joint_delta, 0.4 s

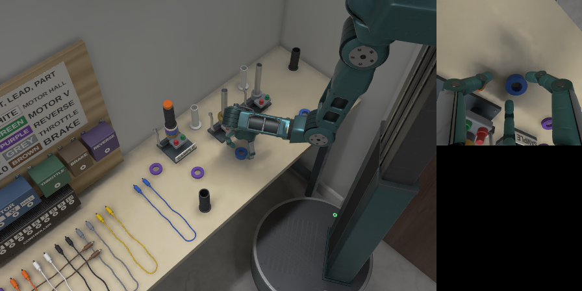R joints 1 1 88 -37 -105 -70, 349 -70 34, 0 0 -100, 44 90 0, 67, tips 0 -42 153, 36 21 152, -36 21 152. Torso joints 811. Base. Camera 210 829 1338, 15 -55 -82, -97 -24 -1

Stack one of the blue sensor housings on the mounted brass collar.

R500505454506533525488t500509500i493496500m507496500 B500500500
